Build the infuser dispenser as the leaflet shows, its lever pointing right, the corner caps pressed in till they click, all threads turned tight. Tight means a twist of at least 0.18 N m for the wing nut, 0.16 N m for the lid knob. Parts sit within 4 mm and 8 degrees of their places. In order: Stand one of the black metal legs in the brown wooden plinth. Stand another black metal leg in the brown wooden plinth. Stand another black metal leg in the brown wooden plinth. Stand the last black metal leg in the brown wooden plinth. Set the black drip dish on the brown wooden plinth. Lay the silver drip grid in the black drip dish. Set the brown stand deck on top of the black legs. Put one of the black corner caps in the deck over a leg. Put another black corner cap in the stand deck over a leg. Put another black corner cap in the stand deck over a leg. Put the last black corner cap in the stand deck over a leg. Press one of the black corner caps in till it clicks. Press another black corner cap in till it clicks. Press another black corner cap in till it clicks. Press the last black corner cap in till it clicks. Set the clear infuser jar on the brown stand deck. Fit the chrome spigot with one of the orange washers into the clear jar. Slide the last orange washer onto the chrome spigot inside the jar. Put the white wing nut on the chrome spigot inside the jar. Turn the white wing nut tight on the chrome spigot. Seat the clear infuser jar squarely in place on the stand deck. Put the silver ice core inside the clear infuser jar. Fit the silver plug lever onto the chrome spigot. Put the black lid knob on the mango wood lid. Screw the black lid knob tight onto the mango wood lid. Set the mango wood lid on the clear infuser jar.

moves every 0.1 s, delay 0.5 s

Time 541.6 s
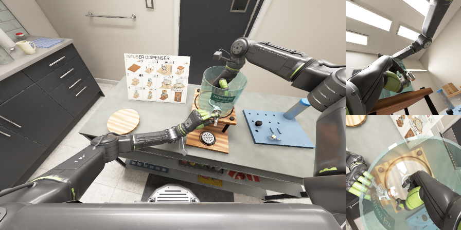C552 R553598352505573432468566568023t515520624i515573625m507544574r490540566l478539560e595544302 L544604332596499528501600502007t519469624i516440625m506454562r489457555l478459550e432605295 E500552

Rt518527495 Lt506460478
Rt516538484i505491501
Rt509540476i501490500
Rt504535471i500489499
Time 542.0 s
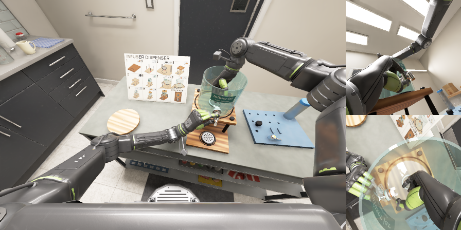C552 R553598352505573431468566568023t515520624i515573625m507544574r490540566l478539560e595544302 L544604332596499528501600503006t519467624i515439626m507454562r489457555l478459550e432605295 E500552

Rt501525476i500489498
Ri500492498
Rt499508490 Lt505461479i510542474
hold
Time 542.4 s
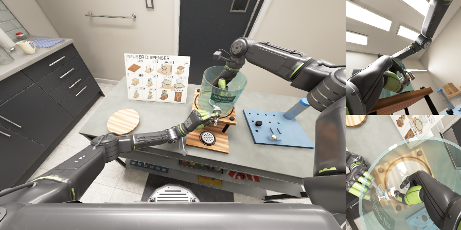C552 R553598352505573431468566568000t533552616i521564626m507544574r490540566l478539560e595544302 L544604332596499528501600503006t519467624i515438626m507454562r489457555l478459550e432605295 E500552

Rt500504494
hold
hold
L500502500499498501500
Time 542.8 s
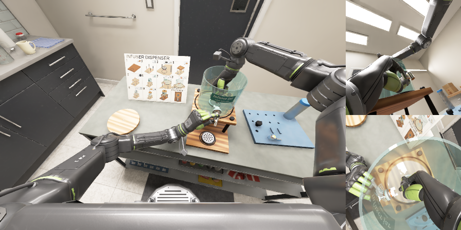C552 R553598352505573431468566568000t537579593i521555625m507544574r490540566l479539560e595544302 L544604332596499528501600502006t519467624i515438626m507454562r489457555l478459550e432605295 E500552

Rt499503497 L502502499499496501500
Rt498503497 L503502498499496501500
L503502498499497501500t504461479
L502502499499498501500
hold
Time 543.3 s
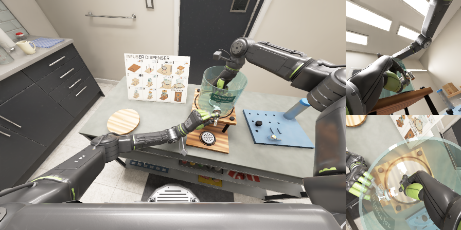C552 R553598352505573431468566568000t538580590i521554625m507544574r490540566l479539560e595544302 L544604331596499529501600502006t518467624i515438625m507454562r489457555l478459550e432605295 E500552

hold
R497498493500497499500
R494497488500495499500 Lt504461480i510543473
R493496486500496499500
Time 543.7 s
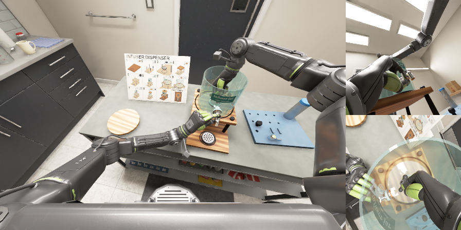C552 R553598352505573431468566568000t537581590i521554625m507544574r490540566l479539560e595544302 L545604331594499533500600502006t518467624i515438625m507454562r489457555l478459550e433607293 E500552

R494498488
R491500494
R487502499
R487506501
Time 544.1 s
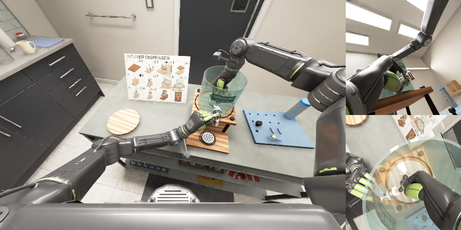C552 R552598349509573432466566566000t537581590i521554625m507544574r490540566l479539560e596543302 L545604331594499533500600502006t518467624i515438625m507454562r489457555l478459550e433607293 E500552

R490509501 Lt503463480i510544473
R494511500
R497512499e498502501
R501512498
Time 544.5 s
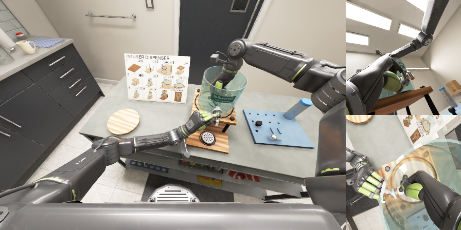C552 R549598347510572432465567566000t537581590i521554625m507544574r490540566l479539560e595543302 L545605331594499533500600502005t518466624i515437625m507454562r489457555l478459550e433607293 E500552

R503511498
R506510498
R508507498i499498499
R507504501
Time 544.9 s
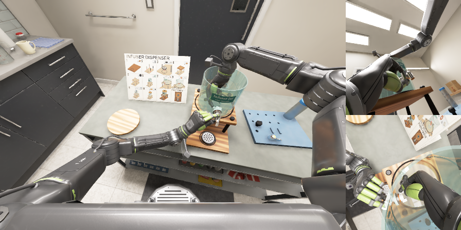C552 R546603347510572432465567566000t537581590i521552624m507544574r490540566l479539560e594545303 L545605331594499533500600502005t517466624i515437625m507454562r489457555l478459550e433607293 E500552

R504502505i499497499
R501499509i501497499 Lt502463481
R499497510
R503493507i502498500
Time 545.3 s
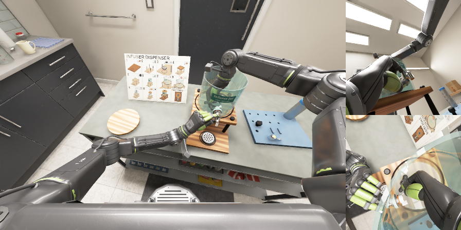C552 R549607347510572432465567566000t537581590i521552624m507544574r490540566l479539560e595547302 L545605331594499533500600502005t517466624i515437625m507454562r489457555l478459550e433607293 E500552

R509488503i501500500
R516484498i499500500
R517484495i499500500
R511489496
